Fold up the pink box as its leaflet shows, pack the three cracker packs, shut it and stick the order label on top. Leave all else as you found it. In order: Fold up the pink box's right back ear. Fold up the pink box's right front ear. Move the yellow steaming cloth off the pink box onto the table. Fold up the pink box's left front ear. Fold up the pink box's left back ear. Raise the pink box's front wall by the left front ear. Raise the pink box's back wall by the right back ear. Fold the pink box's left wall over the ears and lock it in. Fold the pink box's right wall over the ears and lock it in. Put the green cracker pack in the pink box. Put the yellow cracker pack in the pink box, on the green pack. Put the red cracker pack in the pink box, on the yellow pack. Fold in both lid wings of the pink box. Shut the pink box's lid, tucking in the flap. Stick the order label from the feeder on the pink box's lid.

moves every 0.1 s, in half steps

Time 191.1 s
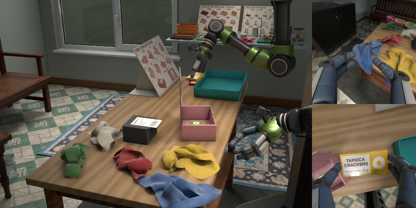C522 R550626654472595514543499590104t500439646i512561647m488561646e635608626 L560631479414550489488500599039t500529646i512472646m488472647e664609534

R492510333498452499500
R492526333498456499500
R493542336497460500500
R497560339496466499500
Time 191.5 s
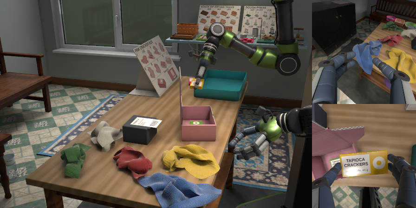C522 R549628628470595508521499598104t500439646i512561647m488561646e642607630 L560631479414550489488500599039t500529646i512472646m488472647e664609534

R500574346497474500500
R504584360497480500500
R507586376497486500500
R506572406
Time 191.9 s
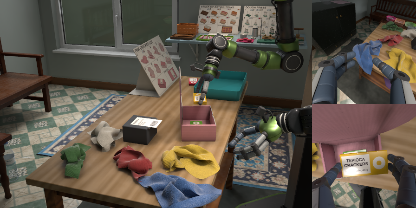C522 R550638606470595503509499600104t500439646i512561647m488561646e645606637 L560631479414550489488500599039t500529646i512472646m488472647e664609534

R505554438
R501534466
R498522486500498500500
hold
